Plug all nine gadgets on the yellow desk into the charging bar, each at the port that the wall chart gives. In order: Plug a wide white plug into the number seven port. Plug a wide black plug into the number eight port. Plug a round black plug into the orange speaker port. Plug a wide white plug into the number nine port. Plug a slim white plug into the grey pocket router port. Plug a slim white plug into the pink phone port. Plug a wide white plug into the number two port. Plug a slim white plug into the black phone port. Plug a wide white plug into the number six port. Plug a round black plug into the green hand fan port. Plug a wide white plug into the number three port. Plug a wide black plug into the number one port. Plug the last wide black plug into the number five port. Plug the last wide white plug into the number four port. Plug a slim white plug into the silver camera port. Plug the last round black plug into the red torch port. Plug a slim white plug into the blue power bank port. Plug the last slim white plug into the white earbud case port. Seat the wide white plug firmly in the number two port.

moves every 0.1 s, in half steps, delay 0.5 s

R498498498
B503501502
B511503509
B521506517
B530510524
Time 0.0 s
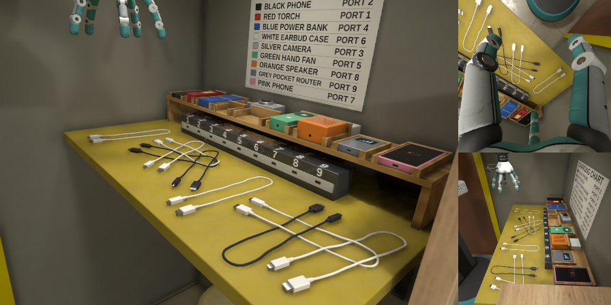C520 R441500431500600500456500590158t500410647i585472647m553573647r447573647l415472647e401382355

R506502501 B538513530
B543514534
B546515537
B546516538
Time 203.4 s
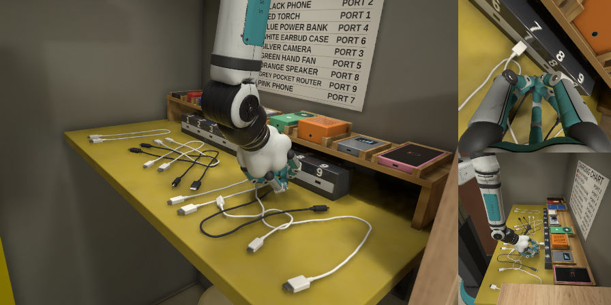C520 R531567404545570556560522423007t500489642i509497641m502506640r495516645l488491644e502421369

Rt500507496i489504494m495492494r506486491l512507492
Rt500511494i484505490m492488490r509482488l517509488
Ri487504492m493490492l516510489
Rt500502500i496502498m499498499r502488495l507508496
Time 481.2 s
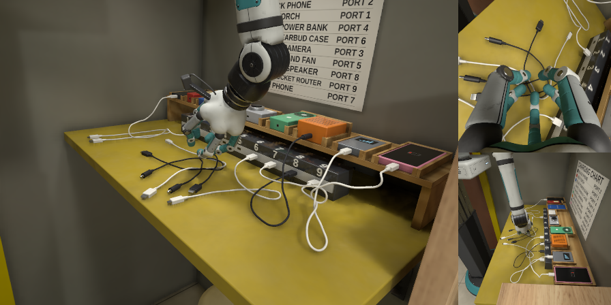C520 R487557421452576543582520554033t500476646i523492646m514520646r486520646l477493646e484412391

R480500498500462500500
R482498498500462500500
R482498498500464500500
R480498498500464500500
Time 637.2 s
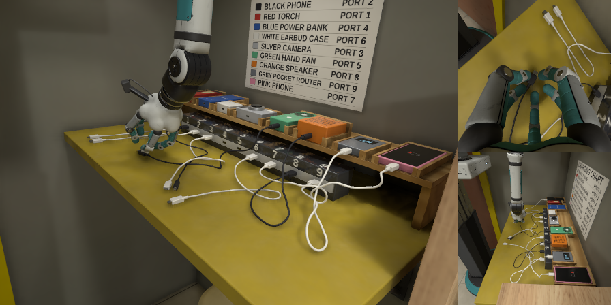C520 R450565443451577541579520557033t500476646i523492647m514520646r486520646l477493647e479415416

R505510493t500505500i495502500m497496500r503496500l505501500
R509516489t500508500i492503500m495493500r504494500l507503500
R509514491t500510500i490503500m494492500r503492501l505503501
R504510496t500505500i495502500m497496500r498497502
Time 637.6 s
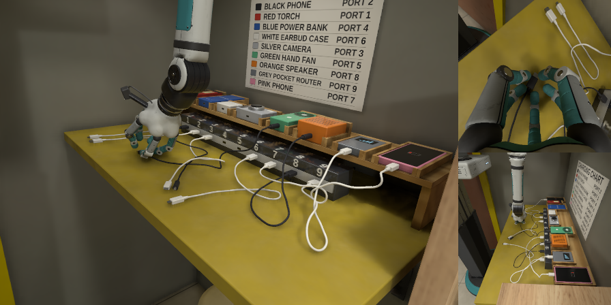C520 R450569445450577541579520558033t500476646i523492647m514520646r486520646l477493647e479419418

Rt500504500i495501500m497496500r498497502l500503502
R498506498t500503498i496501497m497496497r497498500l499503500
Rt500507497i491503495m494492495r500495498l503505498
R498508500t500508496i491503495m493492494r500494497l504505497
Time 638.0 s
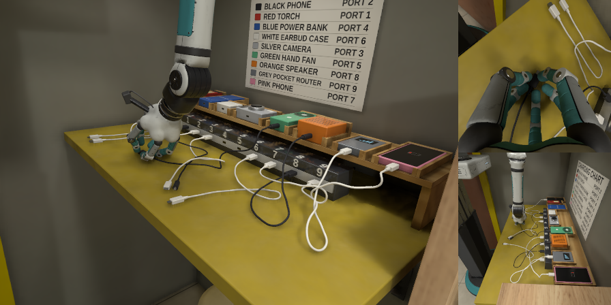C520 R451571443450577541579520558019t500482647i518494647m511515647r494514644l487492645e480421416

Rt500506497i494502497m494494496r500496498l503504498
Rr499496499l502504499
hold
hold
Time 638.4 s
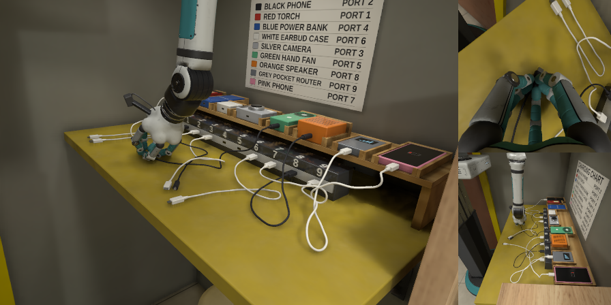C520 R451572443450577541579520558010t500486647i512496646m509511647r496510644l491494644e480422416

hold
R498504500
R498502500
R498496500
R498490498
R498484498
R498482498t500504498i498501499m496496497r500497499l502502499
R500482500t500503499i500500501m497498499r499498500l501502500
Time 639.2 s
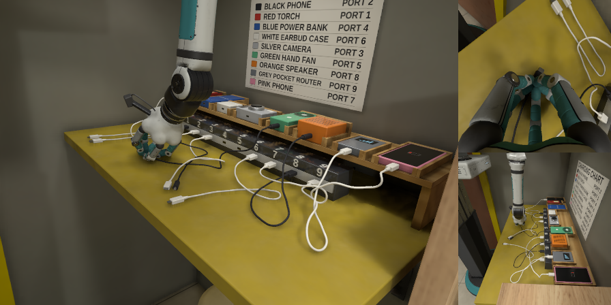C520 R451572443450577541579520558009t500486646i508497644m509510646r496509644l492495644e480422416

R498480500
R496480500i499501500m497496498r500497499l502502499
R498488500t500505498i497501498m496495497r502496498l504502498
Rt500506497i496502497m495494496r503495497l505503497
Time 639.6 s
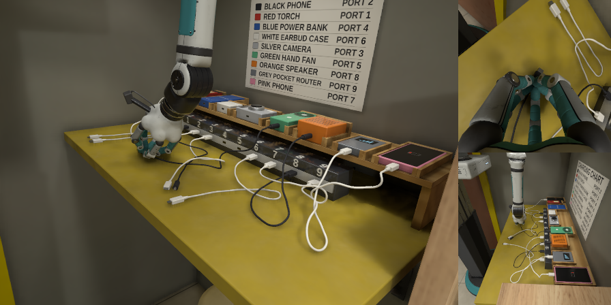C520 R451569443451577541579520558008t500487646i508497644m508510646r495510645l490495645e480419416

R500498498t500506497i495502497m495493496r503494497l506503497
Rt500507496i495502497m495493495r504493496l507503496
Rt500501500i503499502m500501500r498501501l498500501
Rt500503499i499500500m497497498r500497499l502502499
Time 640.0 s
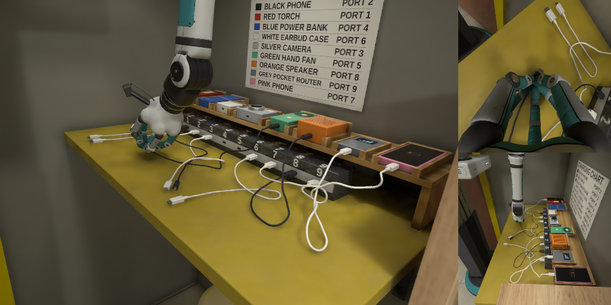C520 R451566443451577541579520558009t500487647i509497645m507510646r494510645l490496645e479416416

Rt500507496i495502497m494493495r503493496l507503496
Rm494492495
Rt500507496
hold
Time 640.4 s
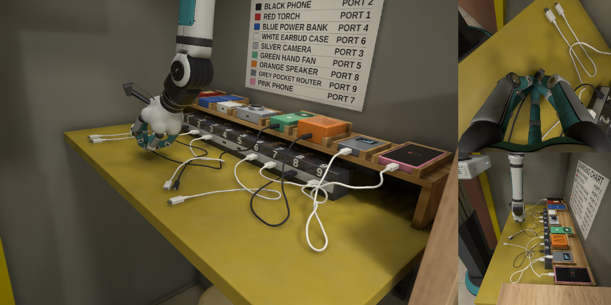C520 R451566443450577541579520558008t500488647i508497645m507510646r494510645l490496645e479416416

Rt500503499i499500500m498497498r501497499l502502499
hold
hold
Rr501497498
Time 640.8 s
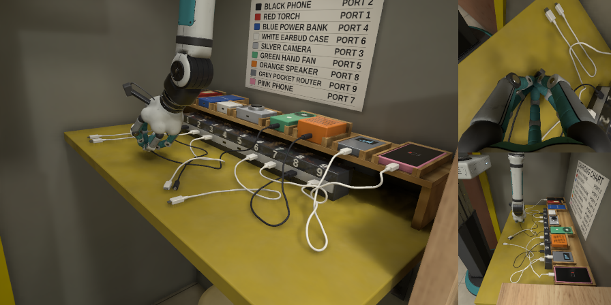C520 R451566443450577541579520558007t500488646i508497644m507509646r494510646l490496646e479416416

Rt500502500i501500502m499499501r499500501l499500501
R498498498500502500500t500504498i499501499m498497498r501497498l503501498
Ri498501499r502496498l504502498
Rt500502499i501500500m499498499r501498500l501501500
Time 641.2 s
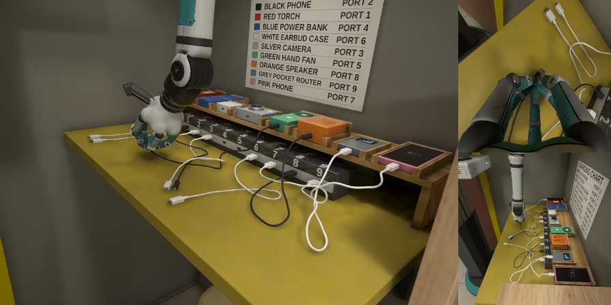C520 R451566443450577541579520558009t500488647i509497645m507510646r493510646l490496646e479416416

Rr501498500
hold
hold
hold
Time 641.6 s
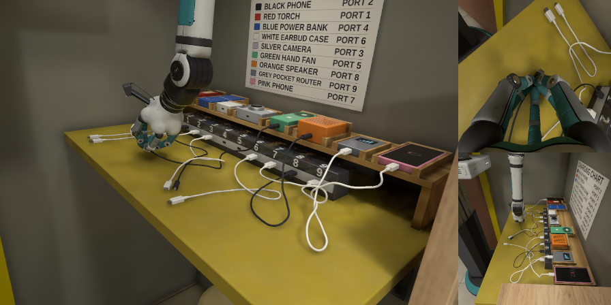C520 R451566443451577541579520557009t500488647i509497645m507510647r493510646l489496646e479416416

R503494494500510500500
R505490489500520500500
R506488487500524500500
R508488487500526500500
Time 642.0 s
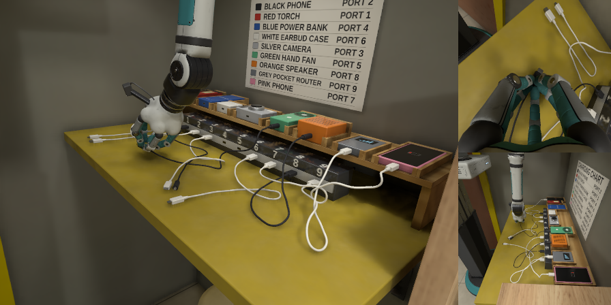C520 R451566443451577541579520557010t500487648i510497646m508511647r493510647l489496647e479416416

R508486487500530500500
R510484485502536498500
R510484483502538498500
R510482481500538500500
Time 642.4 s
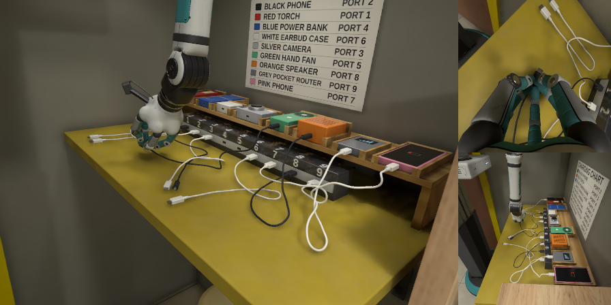C520 R452564441456577547586520547009t500487648i510497646m508510647r493510647l489496647e480414412

R510482483500538500500l502501499
R510484485500538500500
R512484485500536500500
R516486486500536500500
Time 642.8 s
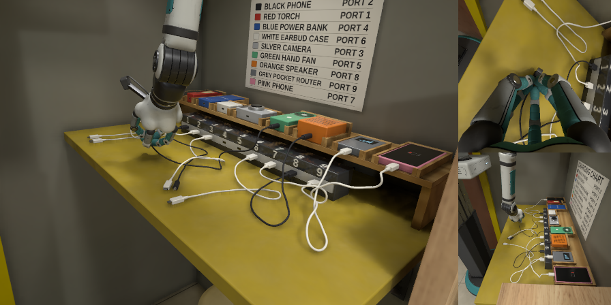C520 R455561439470577557595520523009t500487648i510497646m508510647r493510647l489496647e482412405

R523490491500538500500l503501499
R531492493500538498500l502501499
R535494496500538498500
R539494496502538500500
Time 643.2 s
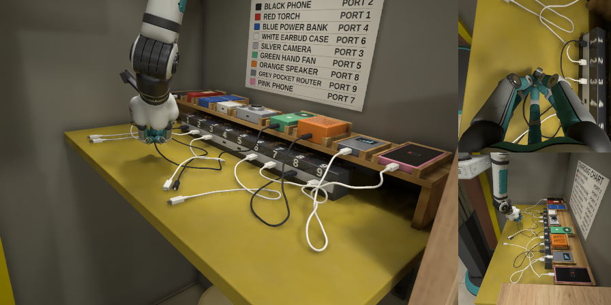C520 R458557436487577563598520495009t500487648i510497646m508510647r493510647l489496647e482409399

R538494498502536500500l501500499
R539494496500536498500
R537496496498538498500
R538494498500538500500i500500501
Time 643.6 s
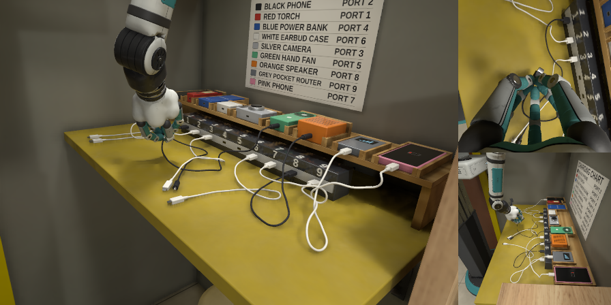C520 R466556434506577564592520467009t500487648i510497646m508510647r493510647l489496647e482408397

R538494498500538500500
R540496499500538498500l501501500
R542500501500536498500
R544506505500534500500
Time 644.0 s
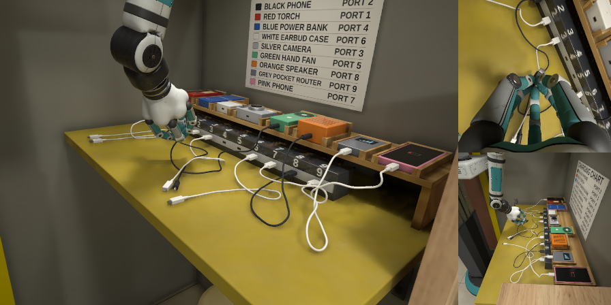C520 R475555433524577560580520443009t500487648i510497646m508510647r493510647l489496647e482408400

R551520514498530500500
R554532522496522502500
R551538526489510505500
R545536525487500505500r501497499
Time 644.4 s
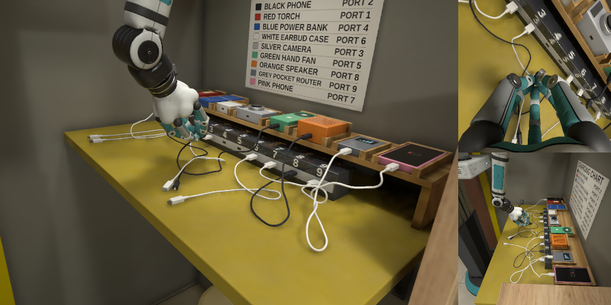C520 R485555433540577551560520423009t500487648i510497647m508510647r493510647l489496647e480407406

R532524520490496503500
R517512512494496503500
R507502505r502496498
R502498500
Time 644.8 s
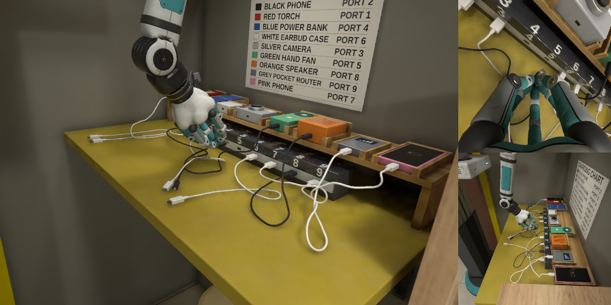C520 R497561438546579541547518413010t500487648i510497647m508510647r493510647l489496647e478411415

hold
Rr502496498
hold
R498498500r502495497
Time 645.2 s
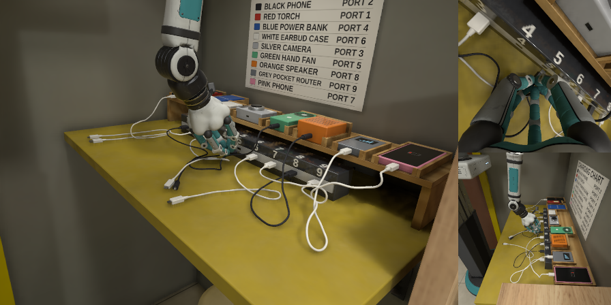C520 R502565441543582538548515414009t500487648i510497647m508510647r493510648l489496647e477412418

R498498500498500498500
R498496502496498498500
R496494504496498498500r502495497
Rl502502499
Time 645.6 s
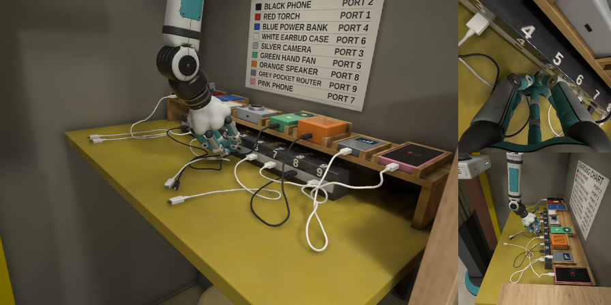C520 R502565441543582538548515414009t500487648i510497647m508510647r493510647l489496647e477412418

R498498502498498498500
Rr502495497l502503498
hold
hold
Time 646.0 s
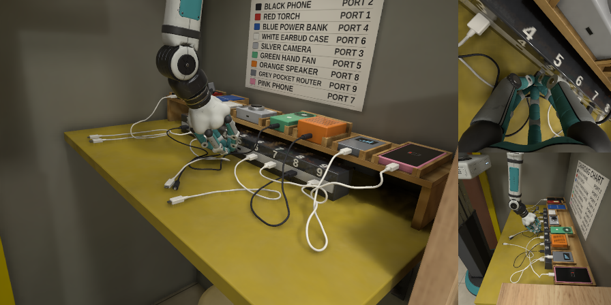C520 R502565442544582536549512414009t500487648i510497647m508510647r494509647l489495647e477411420

Rr502494497l503503498
Rl503504498
hold
R500498496
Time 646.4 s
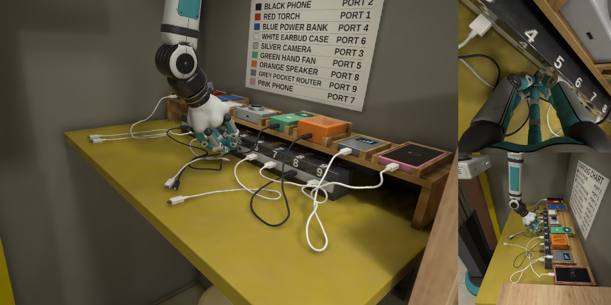C520 R502565442544582536550511414009t500487648i510497647m508510647r494509647l489495647e476411420

hold
R500498496l504505498
hold
R500500498
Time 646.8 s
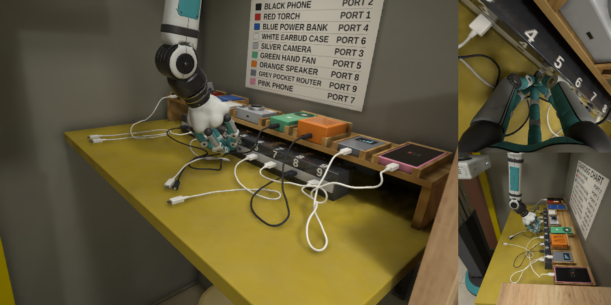C520 R502565442544582536550511414009t500487648i510497647m508510647r494509647l489495647e476411420

Rr502493497
Rl504505497
hold
Rr502493496l504506497
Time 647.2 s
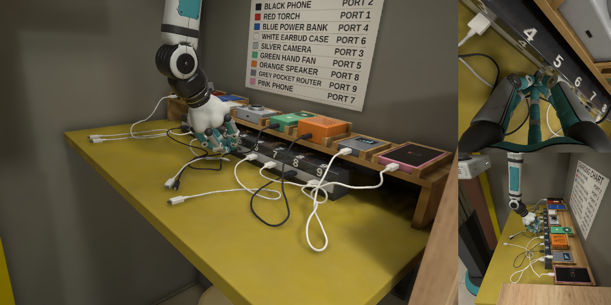C520 R502565441544582536550511414009t500487648i510497647m508510647r494509647l489496647e477411420

hold
Rr502492496
Rr501492496
hold
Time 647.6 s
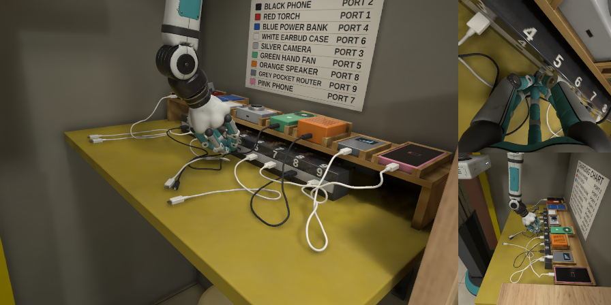C520 R502565442544582536550511414009t500487648i510497647m508510647r494509647l490496647e477412420

Rl505506496
R500498498l505507496
R500498496
R500498496
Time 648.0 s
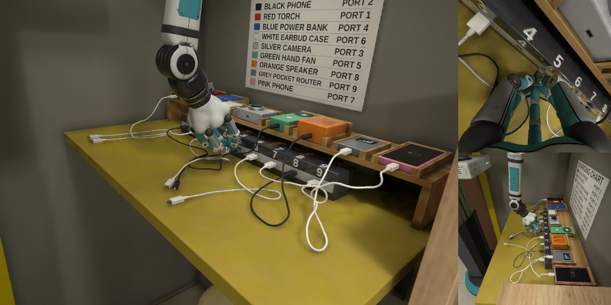C520 R502565442544582536550511414009t500487648i510497647m508510647r494509647l490496647e477412420

R500498498
R502498500r501491495
R504498500
R504498502l505508496
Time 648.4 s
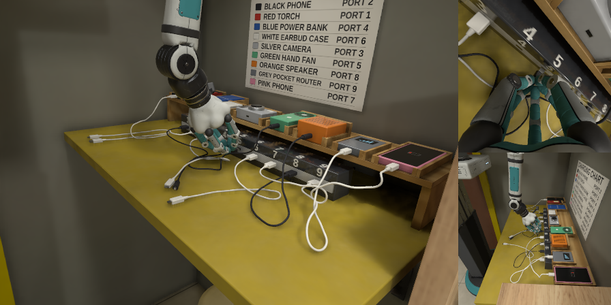C520 R502565441544582536550511414009t500487648i510497647m508510647r494509647l490496647e477411419

R504498502
R504498502r501490495
R504498502l506508495
hold
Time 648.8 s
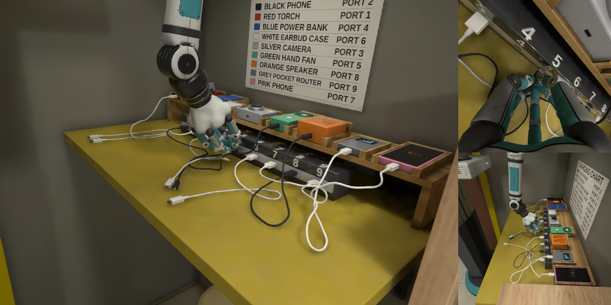C520 R503565441544582536550511414009t500487648i510497647m508510647r494509647l489496647e477411419

hold
Rr501489495l507508495
hold
hold
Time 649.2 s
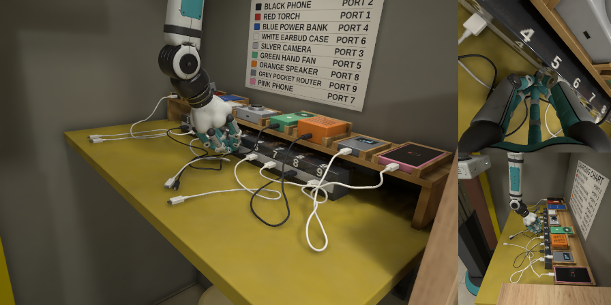C520 R503565442544582536550511414009t500487648i510497647m508511647r494510647l489496647e477411420

hold
R502496500502500496500l508509494
R502494502507500495500r502488494
R504494504509500493500
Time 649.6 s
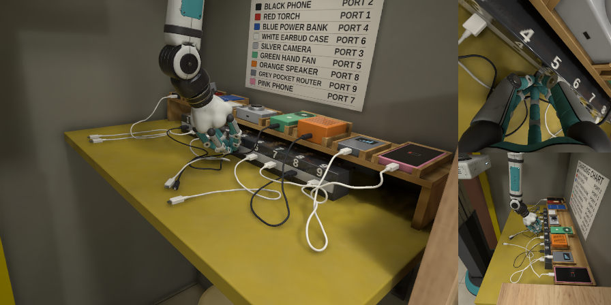C520 R503565442544582536550511414009t500487648i510497647m508511647r493510647l489496647e477411420

R506496505507500491500l509509494
R509496505505500493500
R511496507505500494500
R513496510r504487493l510509493
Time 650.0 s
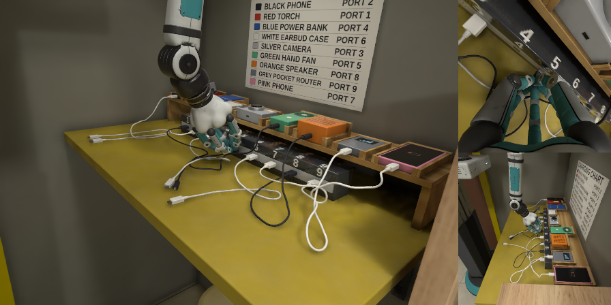C520 R503564442545581537550512414009t500487648i510497647m508511647r493510647l489496647e477412419

R513496510504498496500
R515496510505498494500r506487492
R513498508r506486492l511510492
R511496507504500496500
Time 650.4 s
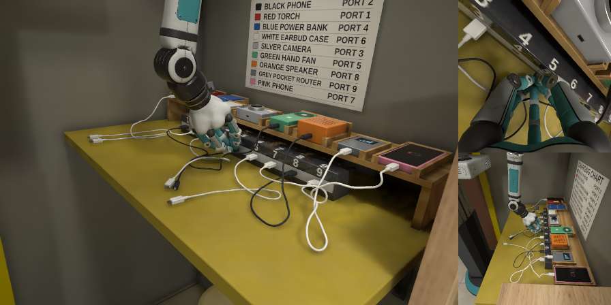C520 R504564443548578540551513415010t500487648i510497647m507511647r492510648l488496648e477413419

Rr507486491l512510492
Rr508486491
Rl513510491
Rr509485490
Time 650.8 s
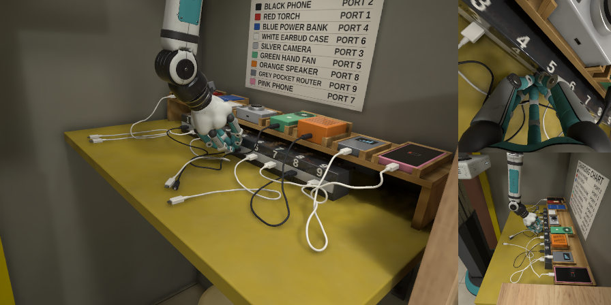C520 R505564444549577541551513415010t500487648i510497647m507510647r491510648l488496648e477414419

R506498503
R500496498t500500499i502499500m500499499r508486490l512510491
R498496498t500497499i504498500m502502499r506489490l508509491
Rt500501499i501499500m500500499r507487490l509510491
R498496498t500498499i504499500m502502500r504490491l505509492
R496494496t500499500i502500500m501501500
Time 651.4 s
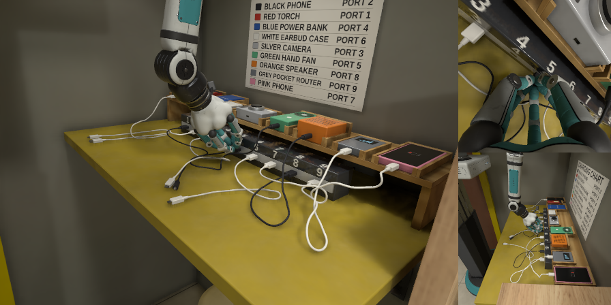C520 R505564443549577542551514415010t500487648i510497647m507510647r491510648l488496648e478414419

R493492493t500495500i505498500m502504500r500493493l500508494
R487490488502498502500t500498500i502499500m500501500r500492493l501508495
R482484482504496504500t500496500i504499500m502504500r497495495l497507496
R478476477504494504500t500498500m501502500r495502502l496500502
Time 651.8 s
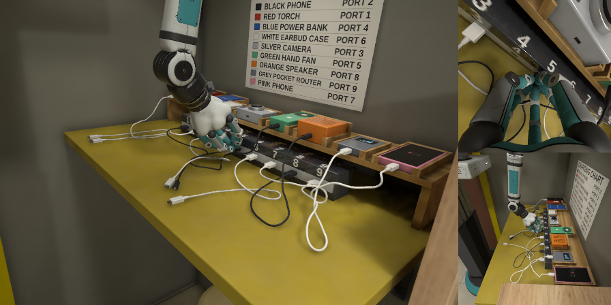C520 R504564443549576542551514415011t500486647i512496647m508511647r494510646l490496645e478415419

R475466475503492506500t500495500i505499500m503504500r492508505l491496504
R472462477503492506500t500494500i506498500m504505500r492510505l491494504
R476474485504490504500m503504500r494509504
R480490498502486502500
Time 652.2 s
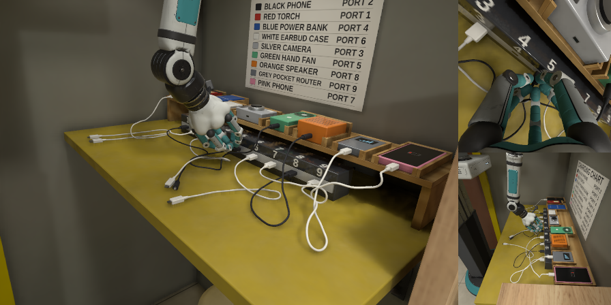C520 R503562442548576544552515416013t500483647i516495647m510514647r496508641l489499642e479413416

R475498507500476500500
R469498511500468500500
R465498510500464500500
R465496510500462500500
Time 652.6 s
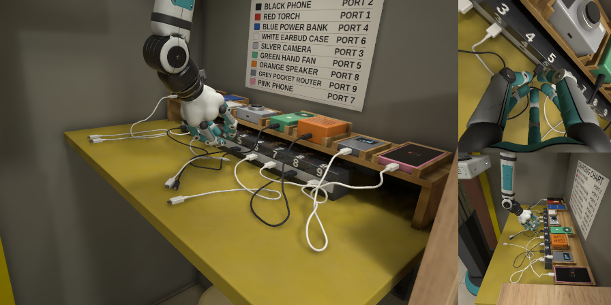C520 R497556437543577548556519419028t500477647i521493646m513518646r488516645l480495645e479406409

R462496512502462500500
R462498512502462500500
R464498512500462500500
R464496512500462502500
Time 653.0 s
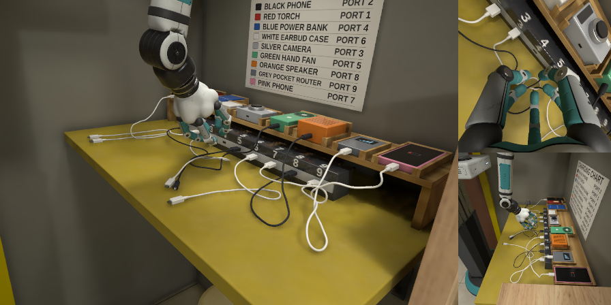C520 R491555439532577555571520432033t500475647i523493646m514519647r486520647l477493646e480405406

R462496512500462502500
R464498512500464500500
R464498512500464500500
R462498512500462500500
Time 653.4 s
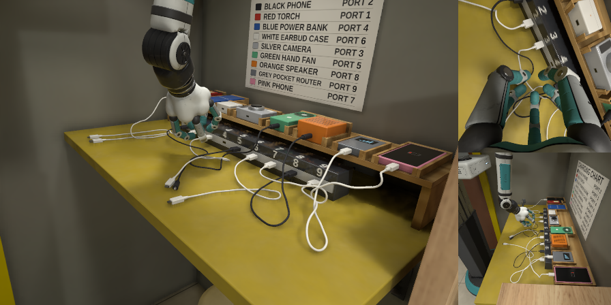C520 R482555442515576563587519455033t500475647i523493646m514519647r486520647l477493646e480405404

R462498514500462500500
R464498514500462500500
R464498514500462502500
R464498514500462502500
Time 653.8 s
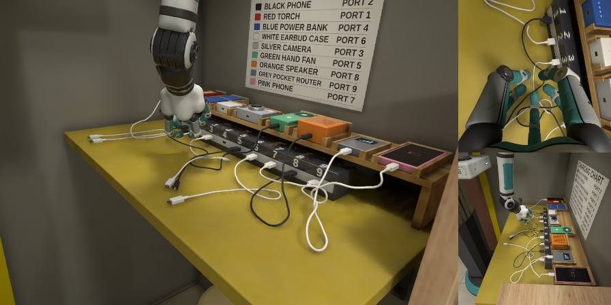C520 R474554445497577564596520481033t500475647i523493646m514519647r486520647l477493646e479404406

R464498512500464500500
R462498512502464500500
R462498514502462500500
R462500514500462500500
